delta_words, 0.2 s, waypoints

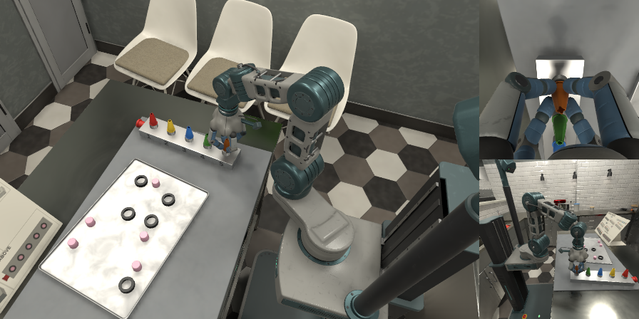R 6 900 750, 0 100 0, -93 0 -38, 19, tips 0 -18 157, 20 0 157, 0 20 157, -18 0 157. Base. Camera 993, 4 79 61, 100 -5 0

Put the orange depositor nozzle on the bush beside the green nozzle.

R down 10 close 14t500507497i487500494m501488494r512500495 B500500500
